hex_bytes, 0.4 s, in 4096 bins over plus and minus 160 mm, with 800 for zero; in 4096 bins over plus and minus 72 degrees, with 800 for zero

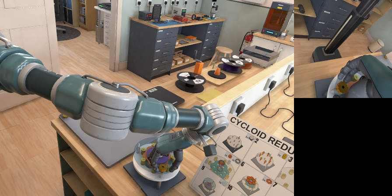R 117 536 484, -1 100 -2, -100 -1 6, 31, tips 16 24 124, 24 70 125, 6 70 125, -10 40 65, -22 39 58. Base. Camera 659, 6 51 86, 99 -12 0

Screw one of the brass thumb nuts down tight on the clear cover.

7F77F77F48197FF2D6ACF8008008008008008008008008008008008007FC7FF810800800800
